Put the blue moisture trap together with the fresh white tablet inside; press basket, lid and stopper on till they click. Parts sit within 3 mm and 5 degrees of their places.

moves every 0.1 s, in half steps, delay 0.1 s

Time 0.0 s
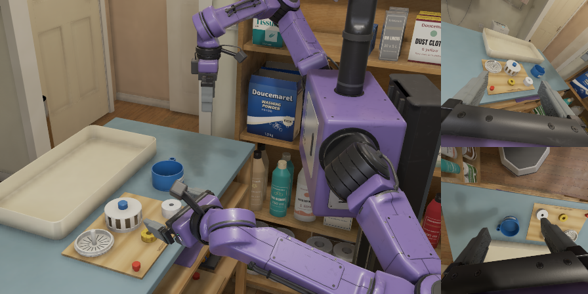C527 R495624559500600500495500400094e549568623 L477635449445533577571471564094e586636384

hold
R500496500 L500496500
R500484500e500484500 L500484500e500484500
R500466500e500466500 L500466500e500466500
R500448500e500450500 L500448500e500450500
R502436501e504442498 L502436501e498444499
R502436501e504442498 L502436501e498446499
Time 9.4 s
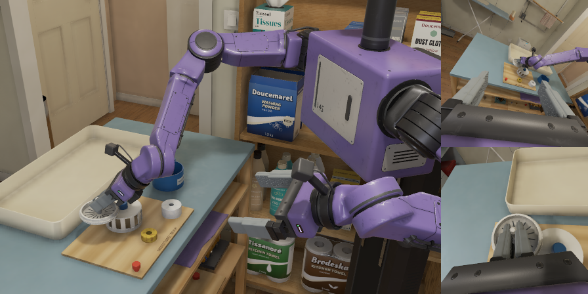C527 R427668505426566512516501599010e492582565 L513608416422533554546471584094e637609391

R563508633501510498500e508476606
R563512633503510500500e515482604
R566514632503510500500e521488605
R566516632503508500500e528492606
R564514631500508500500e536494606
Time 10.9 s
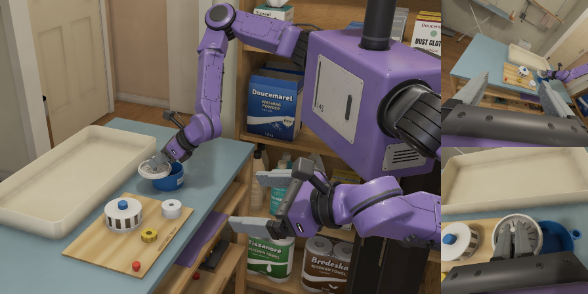C527 R454672558428566520527500596010e505579607 L513608416422533554546471584094e637609391

R518502540
R530504562
R534504570
R534510566
R529518552501500498500
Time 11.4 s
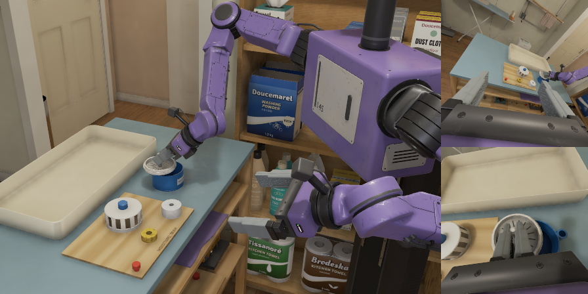C527 R458672567428566520527501596010e513580618 L513608416422533554546471584094e637609391

R517524534
R509526519e505514506
R503524507
R503520502
R500516500
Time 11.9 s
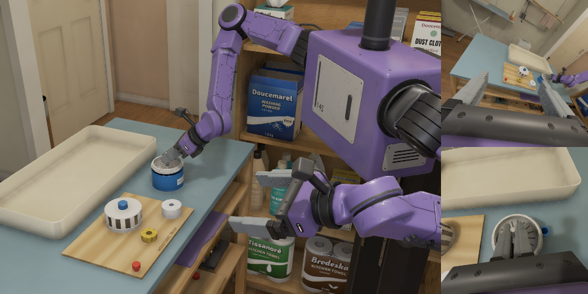C527 R461677573428566520527500596010e515582620 L513608416422533554546471584094e637609391

R500514500
hold
hold
hold
hold
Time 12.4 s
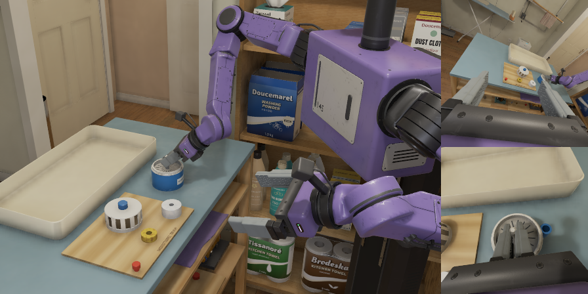C527 R461679573428566520527500596010e514582619 L513608416422533554546471584094e637609391

R502504501
R502508501
R500514500
R500518500
R500520500
R500522503
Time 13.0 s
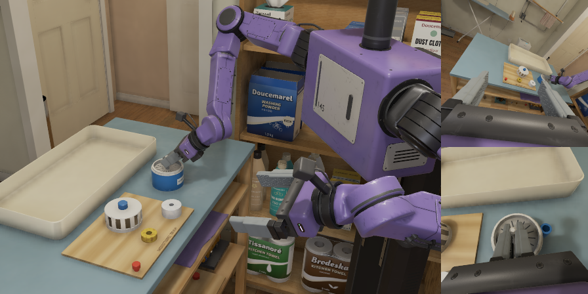C527 R461680573427565521527500596010e513583618 L513607416422532554546471584094e637608391

hold
hold
R500520503
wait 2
R500512503
R500506503
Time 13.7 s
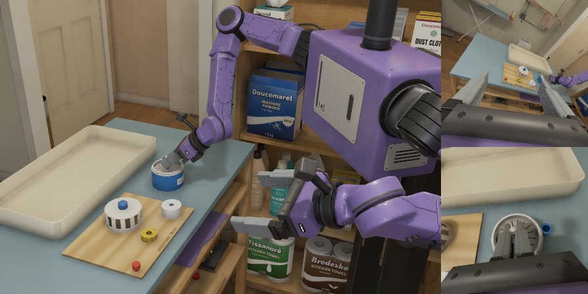C527 R461680573427565520527500596010e513583618 L513608416422532554546471584094e637609391

R500498503
R502490501
R502488501
hold
hold
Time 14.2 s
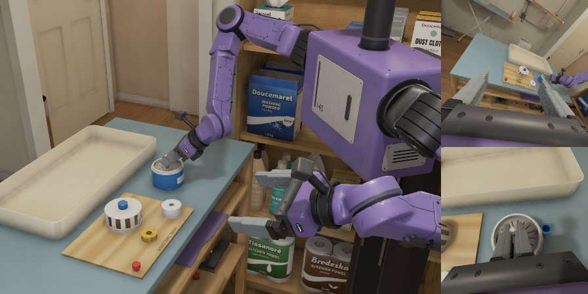C527 R461678573428567520527500596010e514582619 L513608416422533554546471584094e637609391

hold
hold
R500506500
R500512500
R500512500
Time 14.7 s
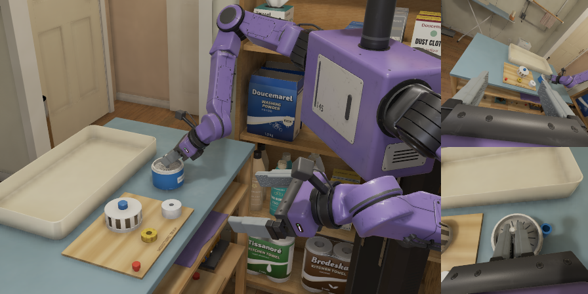C527 R461679573428566520527500596010e514582619 L513608416422533554546471584094e637608391

hold
hold
hold
R500502500500500500540
R502498501500500500540
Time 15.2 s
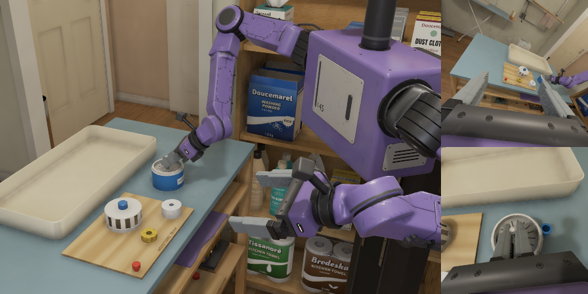C527 R462680573428566520527500596028e513582618 L513608416422533554546471584094e637608391

R507484497500500500540
R516466494500500500529e526496526
R532440479500496500500
R543424459500494497500
R549430427500490497500
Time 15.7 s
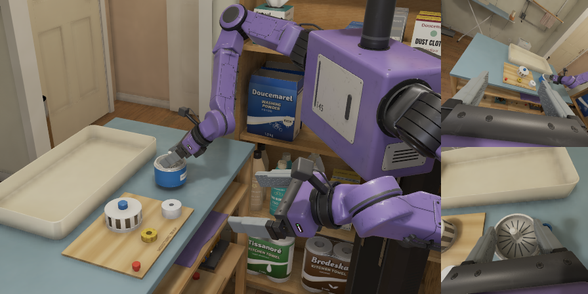C527 R466672571428566519526500597069e519581623 L513608416422533554546471584094e637608391

R546448396500486497500
R539472371500484497500e415476409
R536492359501482496500e405490384
R533512359501482496500e408504370
R533526367500484497500e420518370
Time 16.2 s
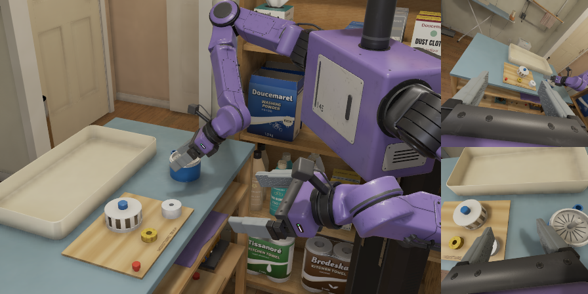C527 R474666546428568511515499599079e504578606 L513608416422533554546471584094e637609391

R528538388500486497500e439526386
R522544413498488496500
R514534446
hold
hold
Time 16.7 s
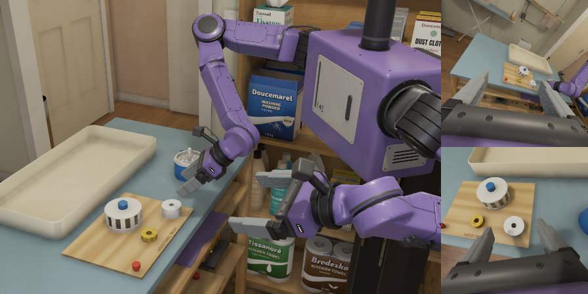C527 R478673529428569506508499600079e495583588 L513608416422533554546471584094e637609391

hold
hold
hold
R480522501499498502500
R462544502
